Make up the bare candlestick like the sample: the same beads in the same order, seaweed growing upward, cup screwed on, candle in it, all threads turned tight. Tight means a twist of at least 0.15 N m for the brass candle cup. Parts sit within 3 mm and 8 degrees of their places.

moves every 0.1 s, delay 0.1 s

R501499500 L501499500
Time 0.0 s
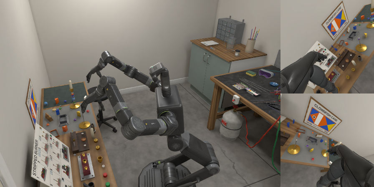C531 R414698634500600500400500501096t515488623i521606624m504606625r487607622l472604602e482698677 L430691526500600500600500499096t515512623i521394624m504394625r487393622l472396602e493680467

R502496500 L502496500
R503489500e504488500 L503489500e493502503
R503480500500500501500e508477501 L504481500500500501500e491499505
R503472500e510469499 L503474500e490495507
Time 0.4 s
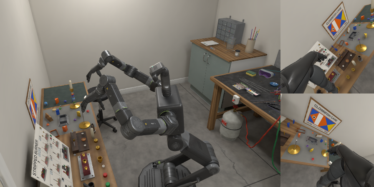C531 R414694634500600500400500501096t515488623i521606624m504606625r487607622l472604602e484694677 L431687526500600500600500499096t515512623i521394624m504394625r487393622l472396602e491680468

R503470500e508468497 L503470500e492489509
R502470500e507468496 L501470500e494485509
R501474500e507469497 L500473500e496484508
R500476500e506471497 L500476500e497484507
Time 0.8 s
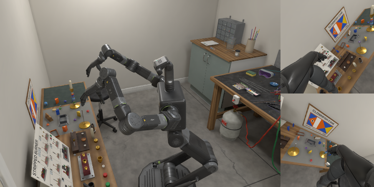C531 R415684634500600500400500501096t515488623i521606624m504606625r487607622l472604602e486684676 L431677526499600500600501499096t515512623i521394624m504394625r487393622l472396602e489676471

R500476500e506473497 L500477500e498484506
R500479500e504476498 L501479500e498486505
R500478500e504475498 L501478500e497486506
R500477499e504474498 L500477500e497485506
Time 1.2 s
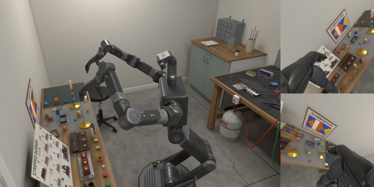C531 R415676634500600500400500501096t515488623i521606624m504606625r487607622l472604602e488673675 L431668526500600500600500499096t515512623i521394624m504394625r487393622l472396602e488670473

R501476500e504472498 L500477500e496485507
R501481500e504475499 L500480500e495488507
R500486500500500500500e503480500 L500486500e494494506
R500494500e502489500 Le493501505
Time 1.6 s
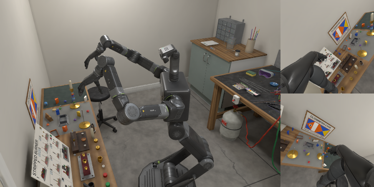C531 R414667634500600500400500501096t515488623i521606624m504606625r487607622l472604602e491661675 L431660526500600500600500499096t515512623i521394624m504394625r487393622l472396602e486664476

L500498500500500500500
R501500500
hold
R502496500500500500500 L502497500500500500500
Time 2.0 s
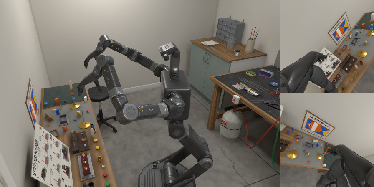C531 R414667634500600500400500501096t515488623i521606624m504606625r487607622l472604602e491661675 L430660526500600500600500499096t515512623i521394624m504394625r487393622l472396602e485665477

L502498500
B501499500
B505495501
B512489502
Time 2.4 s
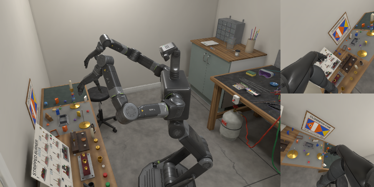C531 R414667634500600500400500501096t515488623i521606624m504606625r487607622l472604602e491660675 L430659526500600500600500499096t515512623i521394624m504394625r487393622l472396602e485664477

B518482503
B524476503
B530471504
B535466505
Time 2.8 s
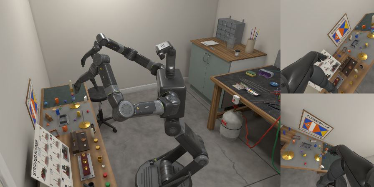C531 R405667641500600500400500500096t515488623i521606624m504606625r487607622l472604602e483660681 L422659533500600500600500500096t515512623i521394624m504394625r487393622l472396602e479664484

B539462506
B543459506
R501499500 B547456507
B549453507
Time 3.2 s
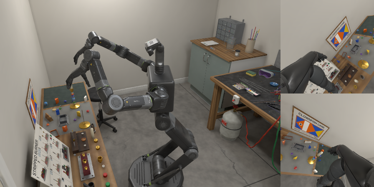C531 R387667655500600500400500498096t515488623i521606624m504606625r487607622l472604602e465660696 L406659547500600500600500502096t515512623i521394624m504394625r487393622l472396602e464664498

B550452507
B551451507
B552450508
B551451508
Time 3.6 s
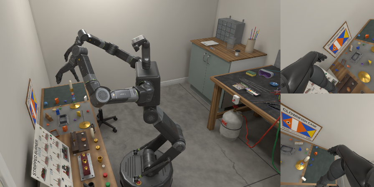C531 R363667672500600500400500496096t515488623i521606624m504606625r487607622l472604602e441660715 L384660566500600500600500504096t515512623i521394624m504394625r487393622l472396602e444664517

B550452507
B547454507
B544458507
B541461506
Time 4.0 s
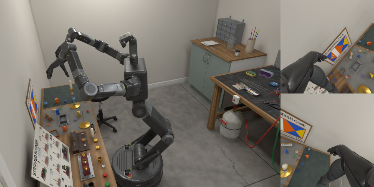C531 R337667690500600500400500494096t515488623i521606624m504606625r487607622l472604602e411660737 L361660584500600500600500506096t515512623i521394624m504394625r487393622l472396602e421664539

B538464505
B532469505
B527474504
B521479503
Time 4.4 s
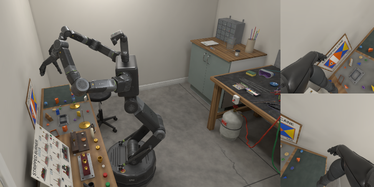C531 R323667700500600500400500492096t515488623i521606624m504606625r487607622l472604602e398660746 L348660594500600500600500508096t515512623i521394624m504394625r487393622l472396602e409664548

B515485502
B509492502
hold
hold
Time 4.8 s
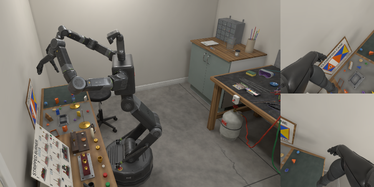C531 R317667704500600500400500492096t515488623i521606624m504606625r487607622l472604602e390660752 L343659598500600500600500508096t515512623i521394624m504394625r487393622l472396602e403664554

hold
hold
hold
hold
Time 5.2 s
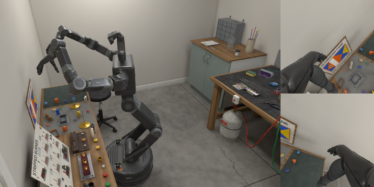C531 R317667703500600500400500492096t515488623i521606624m504606625r487607622l472604602e390660752 L343659597500600500600500508096t515512623i521394624m504394625r487393622l472396602e403664554

hold
hold
hold
hold
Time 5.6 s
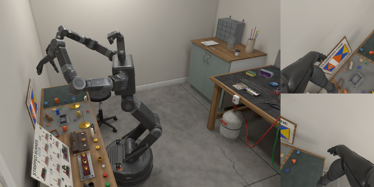C531 R317667703500600500400500492096t515488623i521606624m504606625r487607622l472604602e389660752 L343659598500600500600500508096t515512623i521394624m504394625r487393622l472396602e402664554

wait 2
Li499500500m500510500r500504501
Li497500500m500534493r500524499l501512505
Li495500500m501554471r501557481l504543504
Li495500500m502548457r502559455l507562480
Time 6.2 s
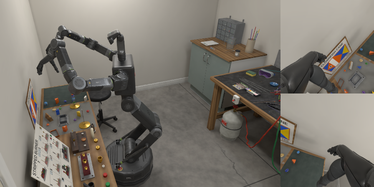C531 R317667703500600500400500492096t515488623i521606624m504606625r487607622l472604602e389660752 L343659598500600500600500508090t515512623i519394624m504419622r487411622l473404606e403664554

Lm502525463r503536450l505548456
Lr501510468l502520458
Lm500502493r501501489l500501477
Lm500501494l500500493
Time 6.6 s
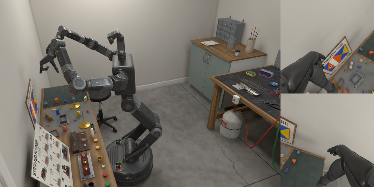C531 R317667703500600500400500492096t515488623i521606624m504606625r487607622l472604602e389660752 L343659598500600500600500508072t515512623i515395624m506456580r490460571l478462568e403664554

Lm500500496r500499496l501500497
Le506493495
Lr500500498e513483491
Le516479490
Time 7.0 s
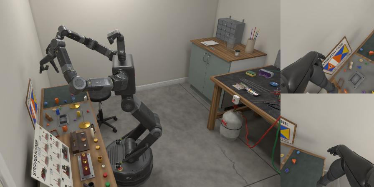C531 R317667703500600500400500492096t515488623i521606624m504606625r487607622l472604602e389660752 L343660598500600500600500508072t515512623i515395624m506456575r490460567l479461560e403663553

Le516480491
Le516479493
Le517477494
Le517478495
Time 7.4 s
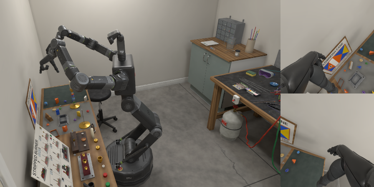C531 R317667703500600500400500492096t515488623i521606624m504606625r487607622l472604602e390660752 L343659598500600500600500508072t515512623i515395624m506456575r490460567l479461560e409655550

Le517477497
Le516478499
hold
hold
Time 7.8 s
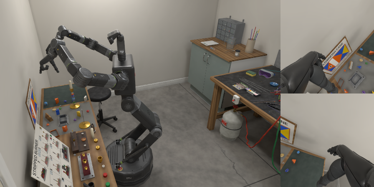C531 R317667703500600500400500492096t515488623i521606624m504606625r487607622l472604602e389660752 L343659598500600500600500508072t515512623i515395624m506456575r490460567l479461560e417645548

hold
hold
hold
hold
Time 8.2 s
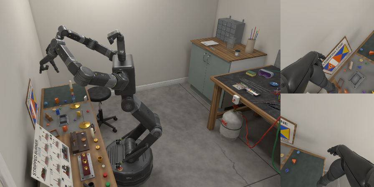C531 R317667703500600500400500492096t515488623i521606624m504606625r487607622l472604602e389660751 L343659598500600500600500508072t515512623i515395624m506456575r490460567l479461560e417645548

L499509504501501500500t500496501i500510502
L496521509502502501500t500490501i500516501
L491537514504503501500t500489501i500516496
L488545517506503501500t500489500i500512490e493520494
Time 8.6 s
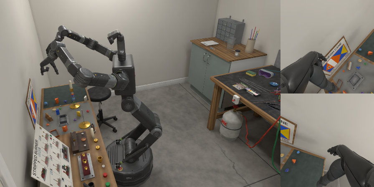C531 R317667703500600500400500492096t515488623i521606624m504606625r487607622l472604602e389660752 L342665600500600502600500507058t515505624i515408625m506456575r490460567l479461560e416647548

L487552519506504501500t500490495i501511484
L487553520506504501500t500488487i501509487
L487554521506504501500t500488484i500503493
L486553521507504502500t500493489i500502498
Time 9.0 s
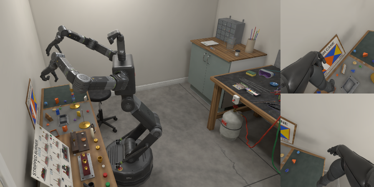C531 R317667703500600500400500492096t515488623i521606624m504606625r487607622l472604602e389660752 L336685608499600510600501502035t516489616i516423608m506456575r490460567l479461560e413656546

L486554521507504502500t500493498i501507498m500500499r500500499l500500499e489526501
L486554521507504501500t500500499i500501500
L487553521506504501500t500498498i500502499
L487553520506504501500t501491496i501507498m500500498r500499498l500499498
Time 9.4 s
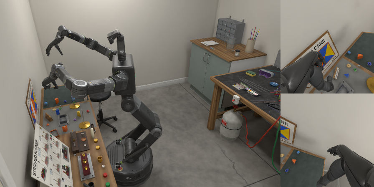C531 R317667703500600500400500492096t515488623i521606624m504606625r487607622l472604602e390660752 L330706617499598519600502496027t516483609i516426607m506456574r490460566l479461559e408666546

L486554520507504501500t501499498i500498500m500500501r500500501l500500501e487530509
L486554520507504501500m500500501r500500501e487531511
L486553520507504501500t500504500i499494502e487530513
L486553521507504501500e487532516
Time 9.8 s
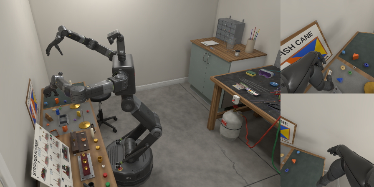C531 R317667703500600500400500492096t515488623i521606624m504606625r487607622l472604602e389660752 L325728625500596527600503491026t517481606i516425607m506456574r490460566l479461560e403678550

L486554520507504501500e488534518
L486554520506504501500e488534521
L486553520506504500500e489533523
L487549519506503500500e490531524
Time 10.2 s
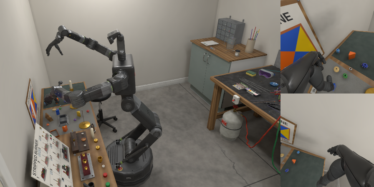C531 R317667703500600500400500492096t515488623i521606624m504606625r487607622l472604602e390660752 L319749633501594535599504485027t516482607i516424608m506456574r490460566l479461560e398691556

L489538515505502501500
L493527510503502501500
L496513504
L499504501
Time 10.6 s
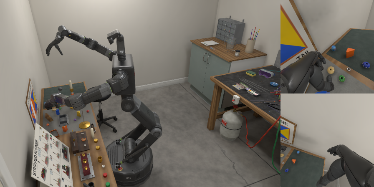C531 R317667704500600500400500492096t515488623i521606624m504606625r487607622l472604602e390660752 L315764639503592540598505482027t516482607i516424608m506456574r490460566l479461560e396701564

hold
hold
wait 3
L502498499
hold
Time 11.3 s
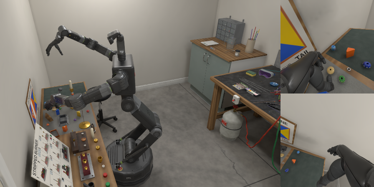C531 R317667704500600500400500492096t515488623i521606624m504606625r487607622l472604602e390660752 L315764639503592540598505482027t516482607i516424608m506456574r490460566l479461560e395702565

hold
L501498500
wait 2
L499506504t500498500i500502500
L496512508t500494499i501506498m500500498r500500498l500499498
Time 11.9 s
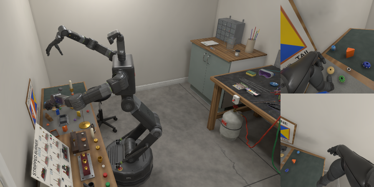C531 R317667704500600500400500492096t515488623i521606624m504606625r487607622l472604602e390660752 L315764639503592540598505482027t516482607i516424608m506456574r490460566l479461560e395702565

L496518509t500498499i500502499m500501500r499500500l500500499
L496518506t501494499i501505499m500500498r500500498l501500498
L499518503t500502500i500498501m500500501r500500501l501500501
L500514501
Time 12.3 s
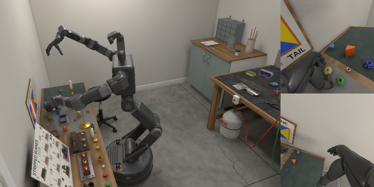C531 R317667704500600500400500492096t515488623i521606624m504606625r487607622l472604602e389660752 L313772643503592540598505482019t517477606i517429607m506456573r490460565l479461558e394707571

L501507499
Lt500502501
L502502500500500500500
L502502500t499502501
hold
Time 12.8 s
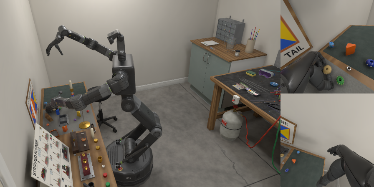C531 R317667704500600500400500492096t515488623i521606624m504606625r487607622l472604602e390660752 L312773642503591541598505482023t517479606i517426607m506456574r490460566l479461560e394707572

Lt499497501i500505500
hold
Lt500497501i501505500
Lt500497500i501505500
Lt500497500i501505500
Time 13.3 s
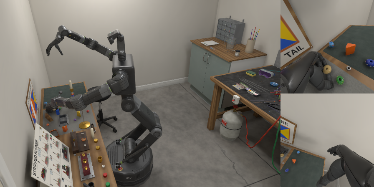C531 R317667703500600500400500492096t515488623i521606624m504606625r487607622l472604602e389660752 L313773642503591541598505482019t517478606i517431607m506456574r490460566l479461560e394708572

Lt499497500i500505500
Lt499500500i500501499
Lt499498500i500502499m500500497r500500498l500500498
L502497500r500500497
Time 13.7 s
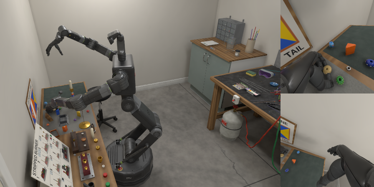C531 R317667704500600500400500492096t515488623i521606624m504606625r487607622l472604602e389660751 L313773643503591541598505482016t518476606i517434608m506456574r490460566l479461560e394708572

L502488500t499497500i500504499m500500497r500500497l500500497
L508477499500502500500m500500497r500500497e501486489
L517467498500505500500t500499500i501503499m500500497r500500497l500500498e504480480
L529463495500508500500m500500497r500499498l500499498e509478471
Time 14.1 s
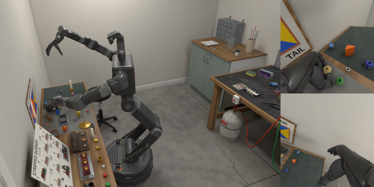C531 R317667704500600500400500492096t515488623i521606624m504606625r487607622l472604602e389660752 L313770643503591540598505481015t517475606i517434608m506456570r490460563l479461556e394705570

L537460492501511500500t500499499e513479466
L542460486501513500500r500499499
L543463481500514500500i500504499
L543468474500515500500t500498499r500499499l500500499
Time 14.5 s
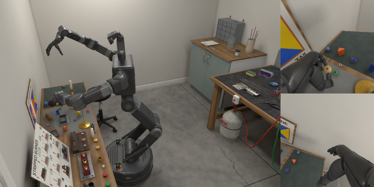C531 R317667704500600500400500492096t515488623i521606624m504606625r487607622l472604602e390660752 L326755640508591540595506469015t517475606i518434608m506456567r490459561l479460555e399697557

L543472469500516499500m500499499r499499498
L542476464500516499500t500497499i501505498m500499498l500499498
L540481461500516499500r500499498
L540485458501515499500
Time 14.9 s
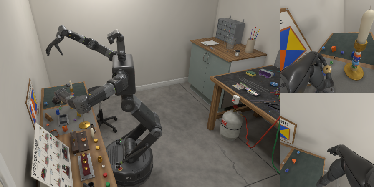C531 R317667703500600500400500492096t515488623i521606624m504606625r487607622l472604602e389660752 L342744628515592537587505451015t518474607i517434608m506456566r490458559l478459553e411693542

L539487456501515500500m500500499e539497472
L539489456500516500500
L539489456500516499500
L540489458500515499500
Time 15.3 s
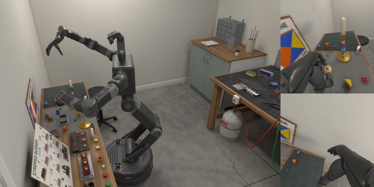C531 R317667703500600500400500492096t515488623i521606624m504606625r487607622l472604602e389660752 L357739611522592534575506435015t518474607i518434608m506455565r490457558l478459552e426692531

L541488459500515499500
L542486462500515500500
L542484466500515499500
L538485473500513499500
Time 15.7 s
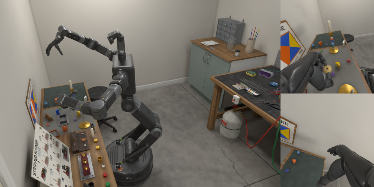C531 R317667703500600500400500492096t515488623i521606624m504606625r487607622l472604602e389660752 L373735595528592528561505421014t518474607i518434608m506455565r490457558l478459552e440690524

L530487481500510499500
L519491489500506499500
L509495496
Lt499499499i500503499
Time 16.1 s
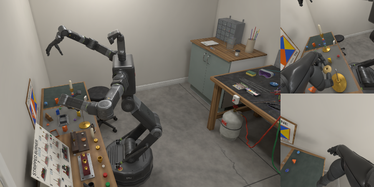C531 R317667703500600500400500492096t515488623i521606624m504606625r487607622l472604602e389660751 L385730586532591524550505414014t518474607i518434608m506455565r490457558l478459552e450688521

L501499501t499500499m500500502r500501501l501501501
Lr500501502
Lm500501502l501501502
hold
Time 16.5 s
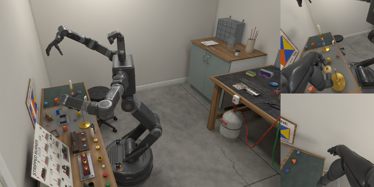C531 R317667703500600500400500492096t515488623i521606624m504606625r487607622l472604602e389660751 L386730586533591524550505413015t517475606i517434608m506456566r490459559l479460553e450688521

hold
L501499502
hold
hold
hold
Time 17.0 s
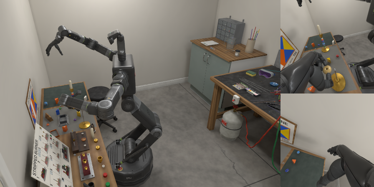C531 R317667703500600500400500492096t515488623i521606624m504606625r487607622l472604602e389660751 L386730586533591524550505413015t517475606i517434608m506456567r490459560l479460554e450688521

L508500504
L515501508
L517502509
L513502508
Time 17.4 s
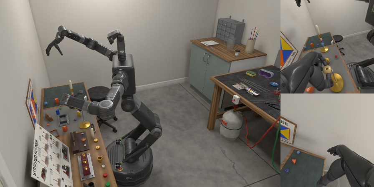C531 R317667703500600500400500492096t515488623i521606624m504606625r487607622l472604602e389660751 L389731587533591524550505413015t517475606i517434608m506456567r490459560l479460554e451688521

L508504505
L503505503
L501506501
L501507501
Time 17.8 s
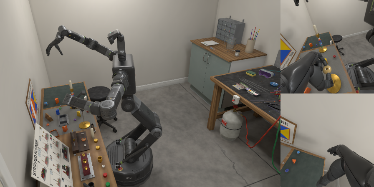C531 R317667703500600500400500492096t515488623i521606624m504606625r487607622l472604602e389660751 L391733589533591524550505413015t517475606i517434608m506456567r490459560l479460554e454688520

L501512500
L501517501
L501525501
L501530501
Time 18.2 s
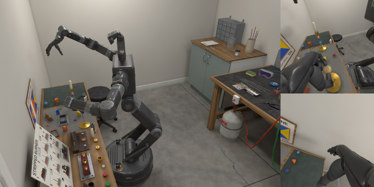C531 R317667703500600500400500492096t515488623i521606624m504606625r487607622l472604602e389660751 L391739589533591524550505413015t517475606i517434608m506456567r490459560l479460554e453689520

L501533500e496505501
L501534500e493505502
L501534501500500501500
L501534501
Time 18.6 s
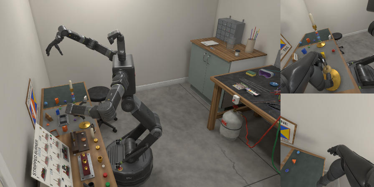C531 R317667703500600500400500492096t515488623i521606624m504606625r487607622l472604602e389660751 L391754589533591524549505413015t517475606i517434608m506456567r490459560l479460554e451692521

L501529501
L501524500
L501519501
L501514500
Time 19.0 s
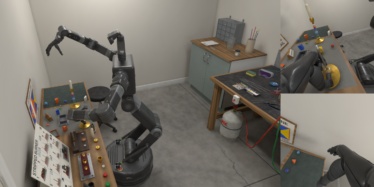C531 R317667703500600500400500492096t515488623i521606624m504606625r487607622l472604602e389660751 L391763589533591524549505413015t517475606i517434608m506456567r490459560l479460554e449695522

L501508501
hold
hold
Lm500500501
Li500501500m500500501
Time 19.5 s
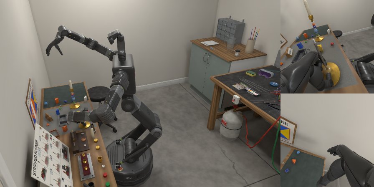C531 R317667703500600500400500492096t515488623i521606624m504606625r487607622l472604602e389660751 L391766589533591524550505413015t517475606i517434608m506456568r490459560l479460554e449696522

Lt500501500i500499500m500500499
L499499500t500502500m500500499
L492495496t500503500i500498500
L483491492t500503500i500497500
L474484494500498500500t499505500i499493500m500500501r500500501l500500501
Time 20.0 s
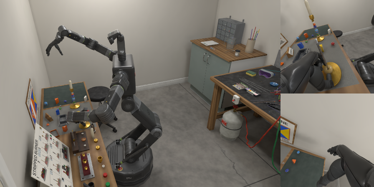C531 R317667703500600500400500492096t515488623i521606624m504606625r487607622l472604602e389660751 L389766588533591524550505413018t517478606i517432608m506456567r490459560l479460554e448696522

L468479502500495501500i499493500m500500504r500500502l500500502
L463476515499492501500t499502500m500500505
L460476525498490502500m500500505r500500502l500500502e474497508
L460479533498489502500r500500502e468495511
